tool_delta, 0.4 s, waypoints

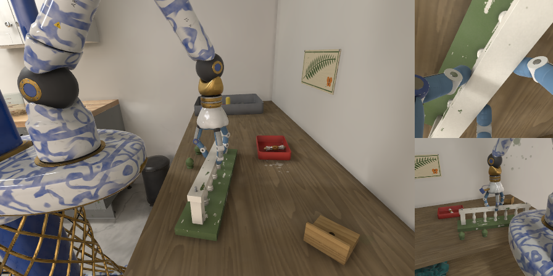R 4 285 567, 0 100 -2, 97 0 -23, 53, tips 0 -23 147, 35 20 147, -34 20 148. Base. Camera 391, -2 38 93, 100 6 0

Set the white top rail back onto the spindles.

R500500500500500500530t500480499i508504500m491505500 B500500500
